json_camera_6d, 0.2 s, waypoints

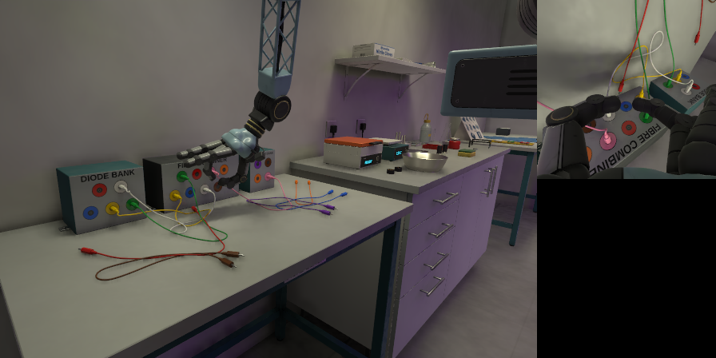R -154 7 943, -60 80 6, -61 -41 -68, 17, tips 0 -21 157, 30 125 157, 0 19 160, -30 123 159. Camera 330, 2 -97 -24
{"arm": {"position": [-0.154, 0.007, 0.943], "rotation": [0.519, 0.442, -0.732, -0.609, -0.409, -0.680], "gripper": 0.017, "thumb": [0.000, -0.021, 0.157], "index": [0.030, 0.125, 0.157], "middle": [0.000, 0.019, 0.160], "ring": [-0.030, 0.123, 0.159]}}

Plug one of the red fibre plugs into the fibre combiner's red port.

{"arm": {"position": [-0.156, 0.031, 0.942], "rotation": [0.587, 0.391, -0.709, -0.699, -0.199, -0.687], "gripper": 0.017, "thumb": [0.000, -0.021, 0.157], "index": [0.030, 0.124, 0.157], "middle": [0.000, 0.019, 0.160], "ring": [-0.030, 0.126, 0.156]}}
